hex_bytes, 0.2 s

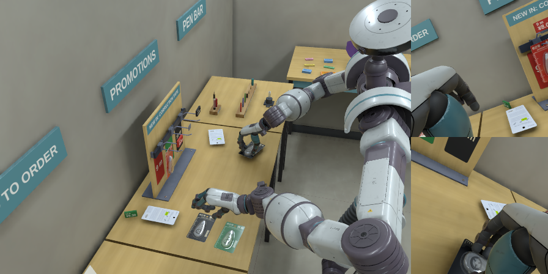R 176 1142 1563, -1 100 2, -81 -2 59, 31, tips 21 31 153, 34 82 154, 9 83 155. L -38 1014 1013, -48 83 27, 85 52 -10, 43, tips 21 -14 153, 21 -101 155, 9 -54 93. Base. Camera 1183, -2 56 83, 100 4 0

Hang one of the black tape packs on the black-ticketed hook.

85482164C71B7C05BDDC6800800800800800800800800800800800800800800800A20800800800800800800800800800800800800
